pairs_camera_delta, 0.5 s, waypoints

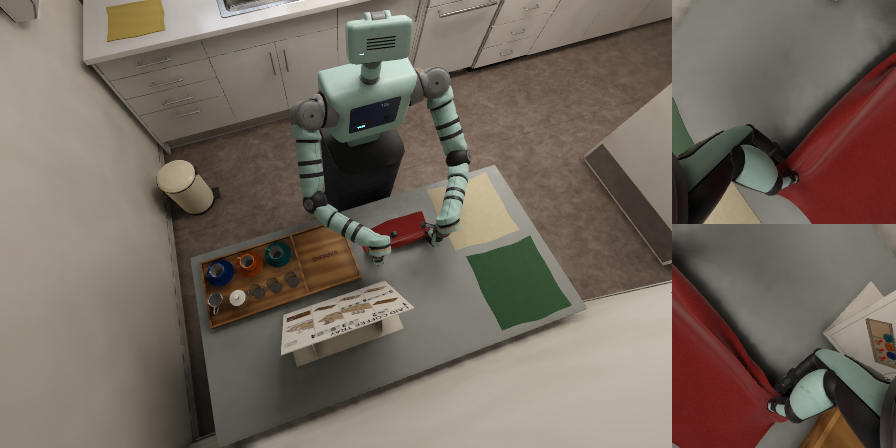R 154 116 1253, -19 -25 95, 27 92 29, 0, tips 12 28 105, 18 40 105, 3 42 106. L 381 44 1280, -19 -25 95, -26 -92 -29, 0, tips 13 -33 104, 18 -42 105, 3 -41 105. Base. Camera 2066, -2 -40 -92

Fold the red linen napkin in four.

R: position x=+1 y=+6 z=+0 rotation rx=+0.5 ry=-0.1 rz=+0.0 thumb thumb_x=+3 thumb_y=+29 thumb_z=-14 index index_x=-4 index_y=-19 index_z=-11 middle middle_x=+2 middle_y=-10 middle_z=-6 | L: position x=+1 y=+6 z=+0 rotation rx=+0.5 ry=+0.0 rz=+0.0 grip=+1 thumb thumb_x=+4 thumb_y=-26 thumb_z=-13 index index_x=-2 index_y=+17 index_z=-9 middle middle_x=+1 middle_y=+8 middle_z=-5 | base forward=+0 left=+0 turn_left=+0.0
